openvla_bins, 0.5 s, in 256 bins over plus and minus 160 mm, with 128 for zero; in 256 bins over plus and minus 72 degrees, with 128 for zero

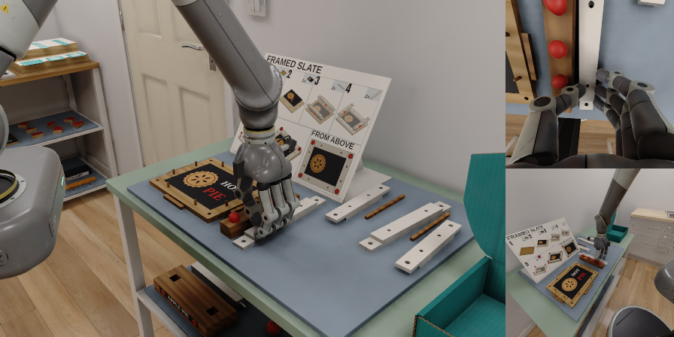R 21 105 967, 4 90 42, 69 28 -67, 14, tips 0 -19 175, 30 19 178, 0 18 178, -30 18 179. Base. Camera 563, -4 -90 -43

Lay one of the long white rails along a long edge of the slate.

128 129 128 128 128 128 0 128 129 128 128 121 128 128 120 129 128 124 128 128 128 128
